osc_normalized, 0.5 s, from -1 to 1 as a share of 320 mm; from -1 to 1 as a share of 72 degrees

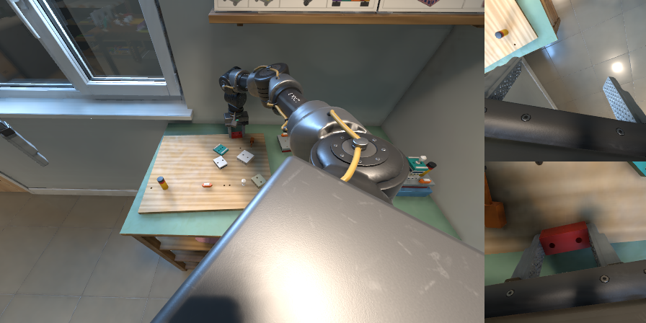R 551 -595 33, 0 0 -100, 68 73 0, 55. L 518 57 411, 0 0 -100, 0 100 0, 110. Base. Head -52 50. Camera 97 -61 661, 39 -50 -77, -79 -62 0

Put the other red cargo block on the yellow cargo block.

[-0.095, -0.061, 0.152, -0.001, 0.000, 0.102, 0.11, 0.000, 0.000, 0.000, 0.000, 0.000, 0.000, -1.00, 0.000, 0.000, 0.000, 0.000, 0.000]
